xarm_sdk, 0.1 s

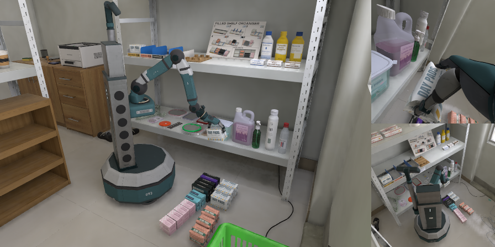R 530 -282 502, 37 10 -92, 54 -83 12, 96, tips 15 -18 120, 21 100 125, 4 99 125. Base. Camera -311 -1660 1253, 36 84 -40, 92 -40 -1
arm.set_servo_cartesian([529.9, -281.7, 502.3, 172.3, -21.5, 35.6])
arm.set_gripper_position(850)
arm.move_thumb(15.3, -18.4, 120.4)
arm.move_index(20.6, 100.0, 125.0)
arm.move_middle(4.1, 98.9, 125.1)
base.move(0.0, 0.0, 0.0)

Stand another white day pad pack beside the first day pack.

arm.set_servo_cartesian([513.3, -275.5, 565.4, 171.4, -21.6, 35.7])
arm.set_gripper_position(777)
arm.move_thumb(15.0, -15.4, 121.3)
arm.move_index(20.6, 95.5, 125.6)
arm.move_middle(4.6, 95.4, 125.5)
base.move(0.1, 0.0, 0.0)
